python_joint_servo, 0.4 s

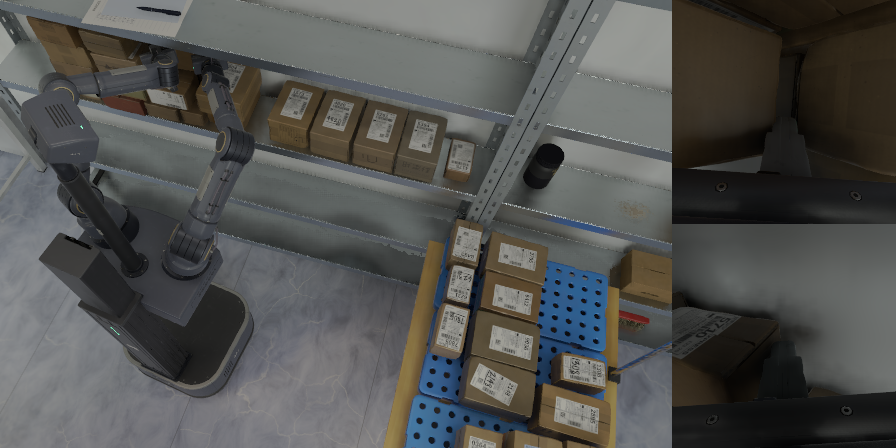R joints -5 42 29 78 2 -3 144, 683 77 1266, 75 63 -17, 64 -77 -3, 0. L joints -21 29 9 86 86 -82 -78, 598 228 1269, 61 71 -34, -76 65 0, 0. Torso joints 575. Base. Camera -457 -865 2583, 45 17 -87, 39 -92 2
right.servo_j([-0.091, 0.726, 0.505, 1.367, 0.027, -0.048, 2.508])
right.gripper.move(0.000)
left.servo_j([-0.358, 0.511, 0.159, 1.505, 1.501, -1.424, -1.366])
left.gripper.move(0.000)
torso.move(0.575)
base.move(0.000, 0.000, 0.000)

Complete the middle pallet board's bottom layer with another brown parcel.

right.servo_j([-0.001, 0.560, 0.599, 1.637, 0.061, -0.134, 2.510])
left.servo_j([-0.438, 0.404, 0.200, 1.686, 1.549, -1.524, -1.294])
